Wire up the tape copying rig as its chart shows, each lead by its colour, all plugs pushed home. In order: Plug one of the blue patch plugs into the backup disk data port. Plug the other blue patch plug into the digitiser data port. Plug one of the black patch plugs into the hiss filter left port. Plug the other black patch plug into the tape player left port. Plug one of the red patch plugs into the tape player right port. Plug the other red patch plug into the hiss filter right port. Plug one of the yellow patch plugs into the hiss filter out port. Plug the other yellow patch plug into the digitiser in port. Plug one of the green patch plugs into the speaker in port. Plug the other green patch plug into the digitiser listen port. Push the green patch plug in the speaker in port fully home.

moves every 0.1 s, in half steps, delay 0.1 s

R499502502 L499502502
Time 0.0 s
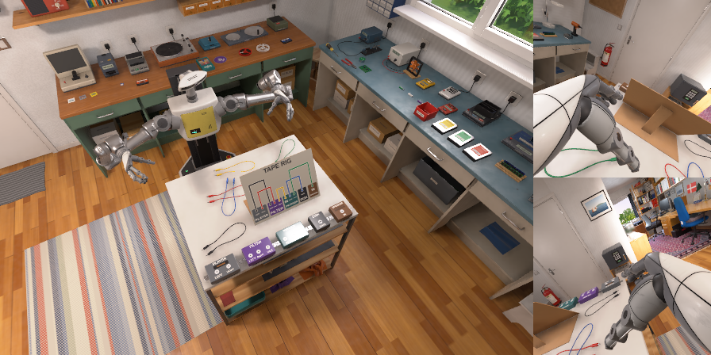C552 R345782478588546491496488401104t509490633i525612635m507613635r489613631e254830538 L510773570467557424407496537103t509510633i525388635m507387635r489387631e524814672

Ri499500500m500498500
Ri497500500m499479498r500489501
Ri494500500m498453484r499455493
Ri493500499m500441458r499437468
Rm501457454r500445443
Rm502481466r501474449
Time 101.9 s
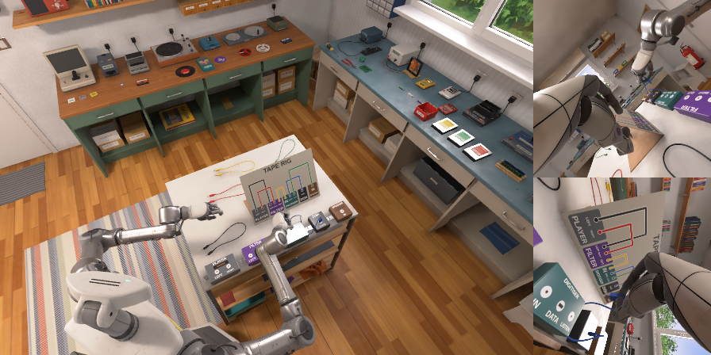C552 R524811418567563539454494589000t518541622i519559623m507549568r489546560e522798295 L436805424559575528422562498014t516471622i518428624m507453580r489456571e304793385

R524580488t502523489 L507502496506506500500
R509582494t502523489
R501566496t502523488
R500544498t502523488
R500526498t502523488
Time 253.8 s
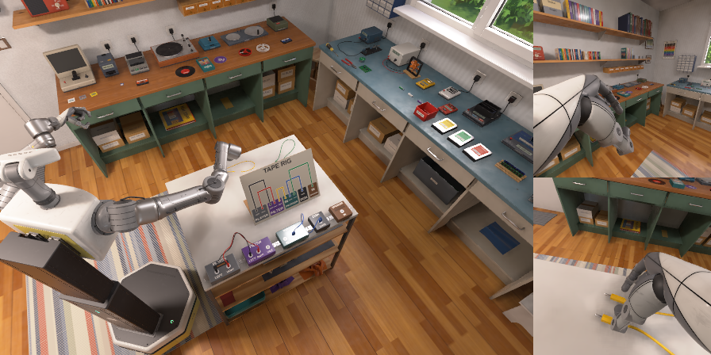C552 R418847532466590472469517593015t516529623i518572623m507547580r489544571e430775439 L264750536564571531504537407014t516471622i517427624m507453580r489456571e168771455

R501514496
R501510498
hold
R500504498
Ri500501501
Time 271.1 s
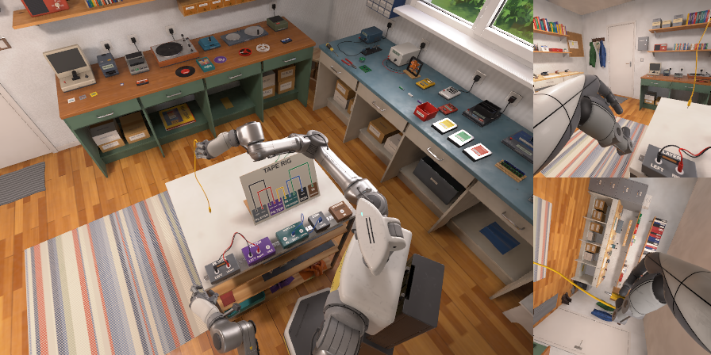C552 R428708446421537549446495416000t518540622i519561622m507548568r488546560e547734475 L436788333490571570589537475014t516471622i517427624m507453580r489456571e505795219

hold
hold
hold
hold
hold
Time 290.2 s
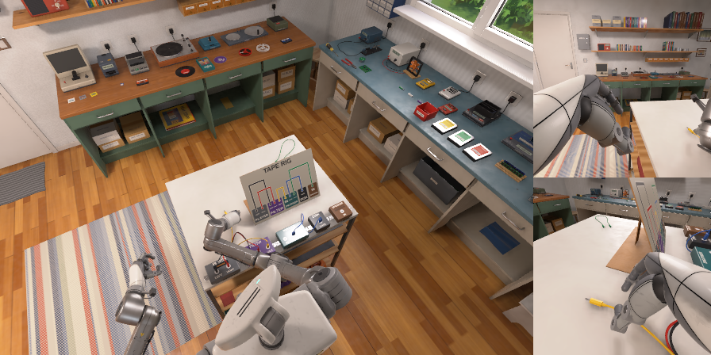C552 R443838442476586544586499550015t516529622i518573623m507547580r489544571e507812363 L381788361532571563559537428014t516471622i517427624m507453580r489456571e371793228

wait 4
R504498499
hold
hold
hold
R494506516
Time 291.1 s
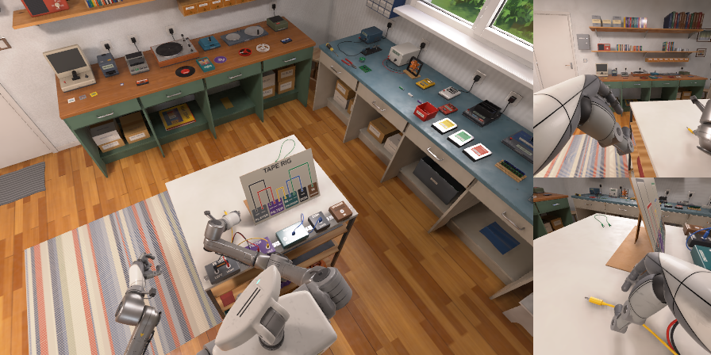C552 R443839442475587544586499550015t516529622i518573623m507547580r489544571e507812363 L381788361532571563559537428014t516471622i517427624m507453580r489456571e371793228

R484514533499500502500
R477522541
R477526541
R483528531
R490524519e486478518
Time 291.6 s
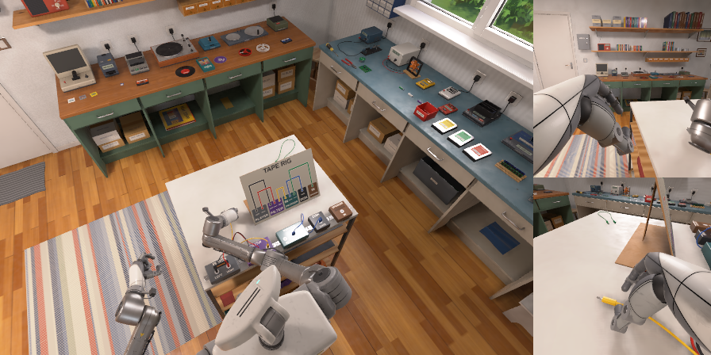C552 R438845450475587543587500550015t516529622i518573623m507547580r489544571e501806367 L381788361532571563559537428014t516471622i517427624m507453580r489456571e371793228

R498522507e498486515
R502518501e501492512
R504512499
R502508500
R502504500
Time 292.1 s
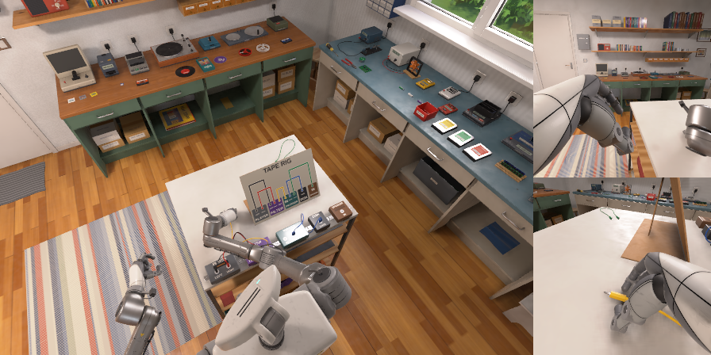C552 R437850452475587543587500550015t516529622i518573623m507547580r489544571e501804370 L381788361532571563559537428014t516471622i517427624m507453580r489456571e371793228

hold
Rt500503500i500497500m500500499r500500499
Rt500506499i501493498m500500496r500500497
Rt501510498i502490497
Rt501513497i502488496m500500497r500500497
Rt501512497i502490496m500500497r500500497
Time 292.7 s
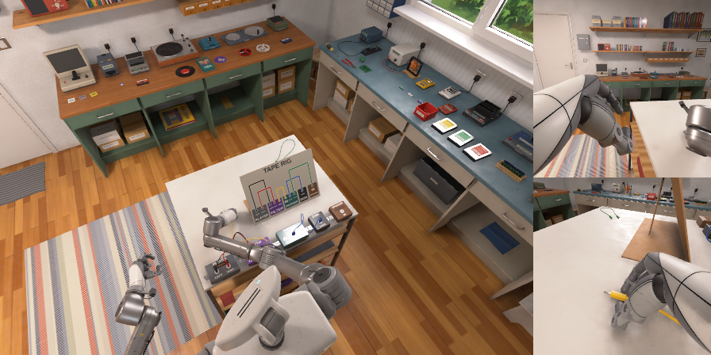C552 R437850452475587543586500550006t517534620i519567621m507547577r489544569e501804370 L381788361532571563559537428014t516471622i517427624m507453580r489456571e371793228

R504496499t500510498i501491498m500500497r500500497
R504492499t499504500i500495500m500500497r500500497
R502484500t499501501i500499501m500500497r500501497
R501476498t499501500i500499500m500500497r500501497
R502470500t500504499i501496499m500500497r500501497
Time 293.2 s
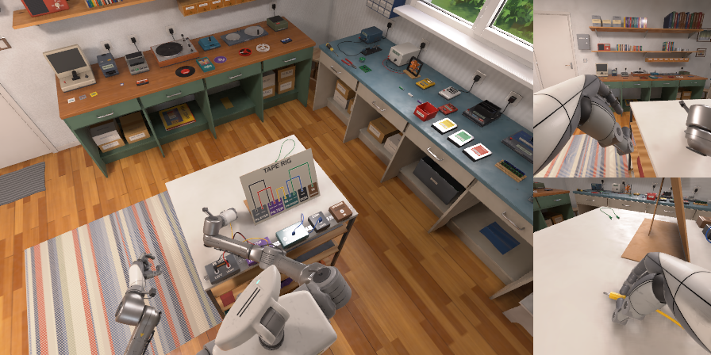C552 R437849452475587543586500550000t518539621i519562622m507547572r489544564e501804370 L381788361532571563559537428014t516471622i517427624m507453580r489456571e371793228

R504466499t500504499m500500497
R502464500t500504499m500501498r500501498
R502464500t500505499m500501498
R502476500t500505499i500495498m500501499r500502499
Rt500505499
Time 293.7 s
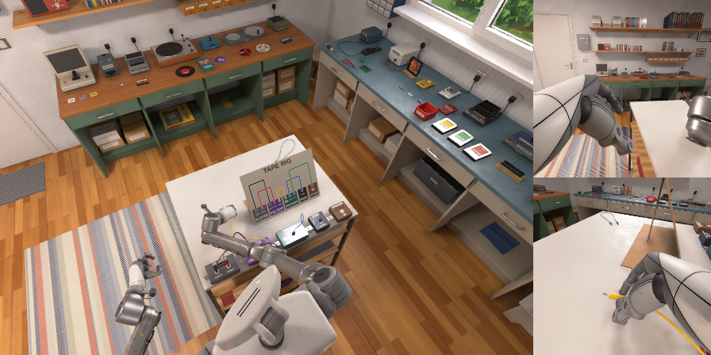C552 R437841452474587543586500550000t518539621i519562623m507548568r489546561e502804371 L381788361532571563559537428014t516471622i517427624m507453580r489456571e371793228

Rt500505499
hold
R506494499500498500500
R515480494499490494500t500506498i501494498
R530462486499480488500
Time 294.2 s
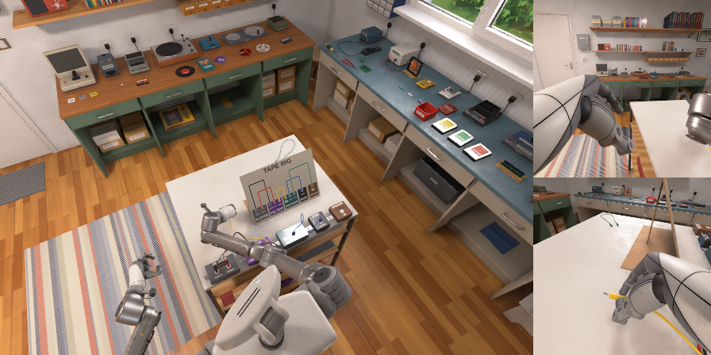C552 R437839452475587543586500551000t518540622i519562623m507548568r489547560e503804371 L381788361532571563559537428014t516471622i517427624m507453580r489456571e371793228

R546440478497468480500
R557424473498458474500t500507497i501492496e577518526
R561422472497454472500t501509497i502491496e582510533
R561432472499454469500t500510496i502490495e579504534
R557442473500454469500t500512495i502489494e574500531
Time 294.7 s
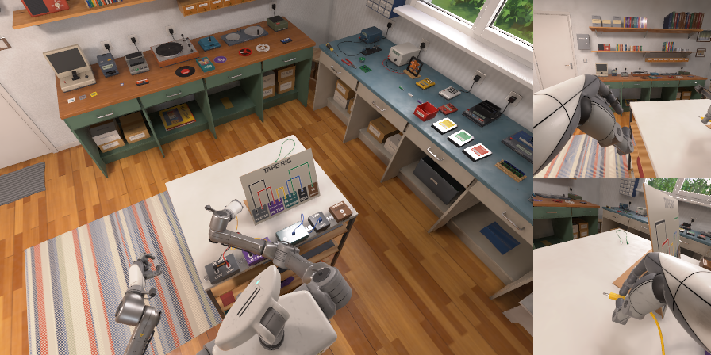C552 R450823446480592534563486576000t518540622i519561623m507548568r489547560e522809377 L381787361532571563559537428014t516471622i517427624m507453580r489456571e371793228

R553454474500454469500t501513495i502488494e573494529 L504498499
R549460475500454469500t501514494i503487493e571490530 L512500499501504506500
R548468476502454468500t501514494e571486530 L523504500501510514500
R548474476504456468500t501514495i502487493e573484527 L533510502501514522500
R548476476504456468500t501514495 L542512504503518528500
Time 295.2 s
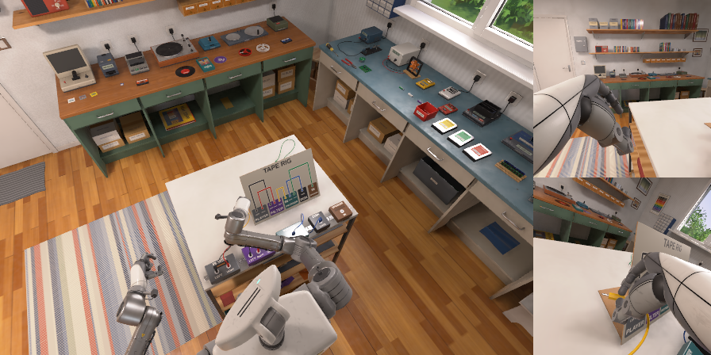C552 R463813439494595531522471593000t518540622i522561623m507548568r489547560e542807384 L383788361530572562553541426014t516471622i517427624m507453580r489456571e371793228

R546480476506456467500t501514495 L549514504506520532500
R546484476508456467500t501514494 L548514502506522532500
R545488474508456467500t501514494 L548514502506522532500
R543488475508456467500t501514494e577464520 L548514502508520531500
R544490477511458468500t501514494e577460520 L550514502508520533500
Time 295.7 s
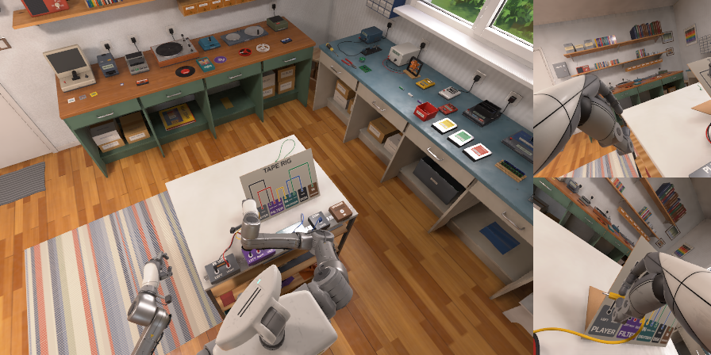C552 R474809434507593537480465591000t518540622i520561623m507548568r489547560e558802388 L393792362521576561529555421014t516471622i517427624m507453580r489456571e372794229

R544494477513458468500t501514494e578458515 L550514502508520533500
R543500475515458469500t501514494e579458509 L548514502508520531500
R543500475515458469500t501514494 L548514502510518531500
R543502475517458469500t501514494 L548516502510518531500
R545502474519460468500t501514494 L550516502510518531500
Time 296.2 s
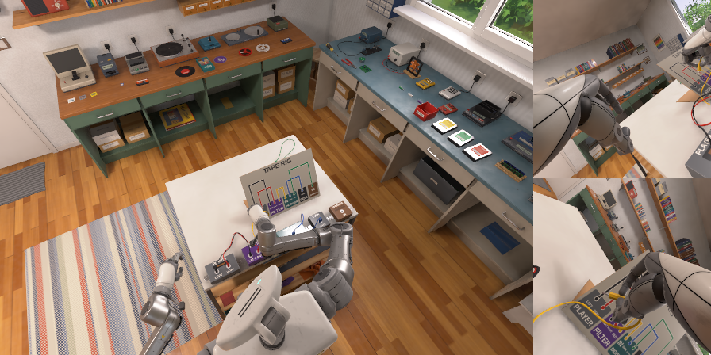C552 R486807427516582555435467568000t518540622i520561623m507548568r489547560e582789391 L406797363508576565495565424014t516471622i517427624m507453580r489456571e374798231

R547504472519460470500t501514494 L549516500512518530500
R548504471521460470500t501514494 L548518500512518532500
R553504472524460471500t501514494 L548518500512518532500
R555504472524460471500t502514494e581430478 L548518500514518532500
R558506469526462473500t502514494e582424473 L549518500514516530500
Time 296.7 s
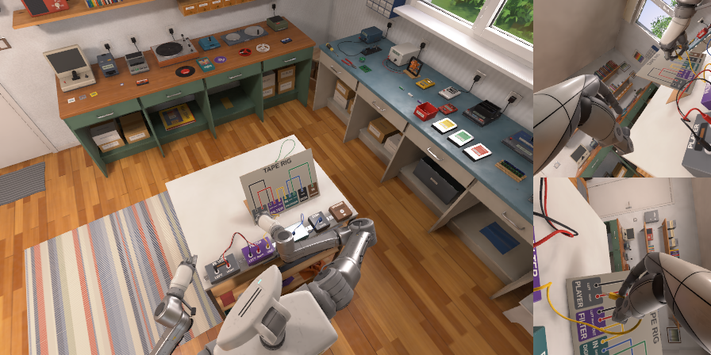C552 R498808421513564575408479534000t518540622i520561623m507548568r489547560e603775387 L418801364497569572464567435014t516471622i517427624m507453580r489456571e377802234

R562510468527464475500t502514495e578426466 L548518500514516530500
R573522463523468478500t502514495 L537514501512514524500
R579538460516476484500t502514494 L527510500508510516500
R560564468508488492500t502514494 L514506499504504509500
R535586483503496497500t502513494
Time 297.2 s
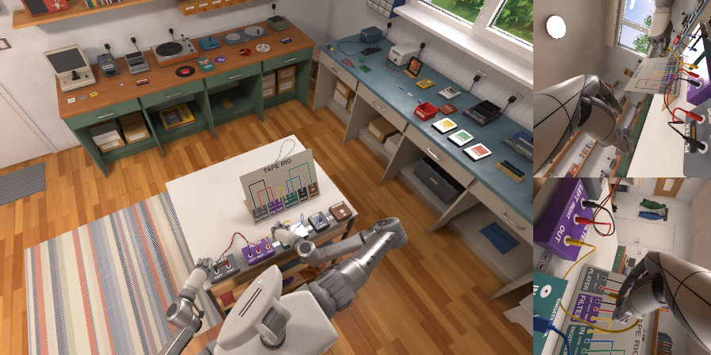C552 R513811414502547588400493506000t518541622i520561623m507548568r489547560e619761378 L427805365492561579444563446014t516471622i517427624m507453580r489456571e380806235

R513580493 L500500498
R503560497e492532494
R500536498
R500520498t501512495i501488493
R501508498t501511496i501489494
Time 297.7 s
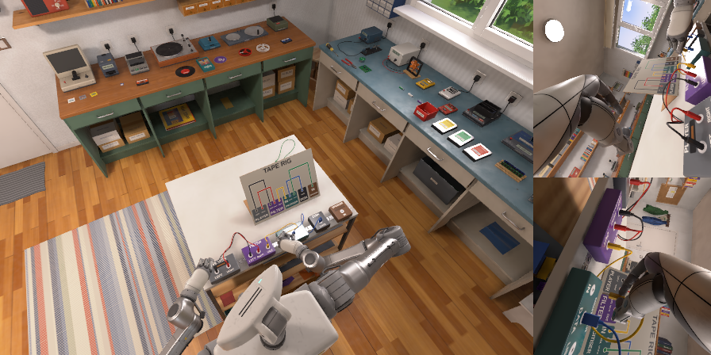C552 R517828412501546589400494505000t518540622i520561623m507548568r489547560e620768373 L428805365491560579443562446014t516471622i517427624m507453580r489456571e381806235

Rt501506498i501493497
Ri501494497
R500498498
hold
Rt501506498
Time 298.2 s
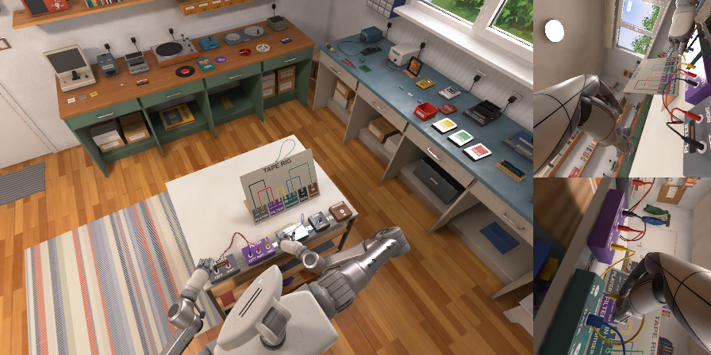C552 R517830411501546589400494505000t518540622i519561623m507548568r489547560e620769373 L428805365491560579443563446014t516471622i517427624m507453580r489456571e381806235

R499498496 L498498499
R497498497
L497500497
hold
hold
hold
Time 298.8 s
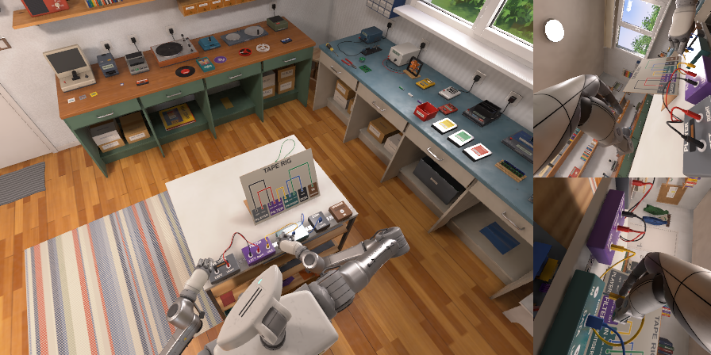C552 R517830411501546589400494505000t518540622i519561623m507548568r489547560e619770373 L427805365491560579443563446014t516471622i517427624m507453580r489456571e381806235

R498508500501500498500
R496516501504500493500
R498512500
R500504498
R501504498
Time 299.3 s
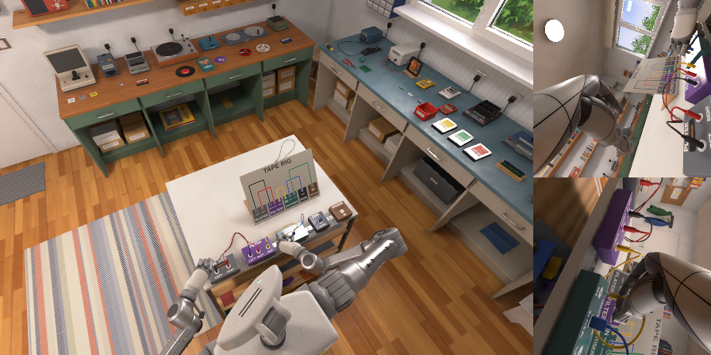C552 R517832412503544590400497505000t518540622i519561623m507548568r489547560e618772373 L427805365491560579443563446014t516471622i517427624m507453580r489456571e381806235

R501506498
R500506498
R500504498
R500504498
R500504498
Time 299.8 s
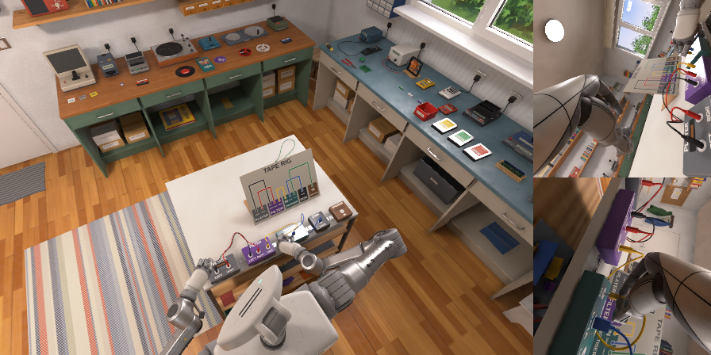C552 R517833412503544590400497505000t518540622i519561623m507548568r489547560e618773373 L427805365491560579443563446014t516471622i517427624m507453580r489456571e381806235

Rt500507497i501493496
Rt501508497i502492496
Rt501510496i502490495
R501500498t501511496i502489495
Rt501515494i502486492
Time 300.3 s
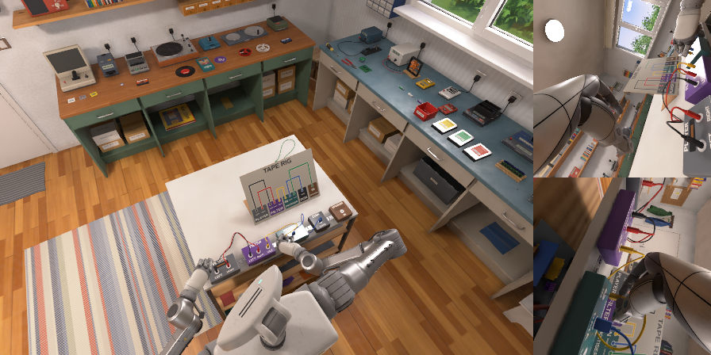C552 R517834412503544590400497505000t518540622i519561623m507548568r489547560e618773373 L427805365491560579443563446014t516471622i517427624m507453580r489456571e381806235

Rt502523489i504479486m500500501r500499500
Rt502524488i505478485
Rt502524488i505477485
Rt503524488m500500499
R500504498t503524488
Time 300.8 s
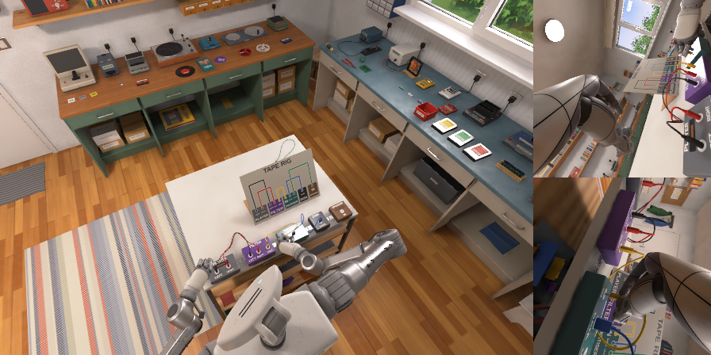C552 R517834412503544590400497505000t518540622i519561623m507548568r489546560e618773373 L427805365491560579443563446014t516471622i517427624m507453580r489456571e381806235

R500506498t503524488r500501500
R502508500t503524488
R502510500t503525488
R502510500t503524488
R501512498t503524488
